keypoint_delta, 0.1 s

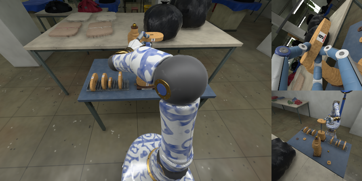R 66 251 595, 61 -5 79, 6 100 2, 10, tips 0 -21 146, 5 7 143, -6 7 143. Base. Head -7 49. Camera 644, 0 75 66, 100 0 0

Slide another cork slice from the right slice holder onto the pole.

R498506501501509500500489500t500519491i485487488m514489489 B500500500 E500500
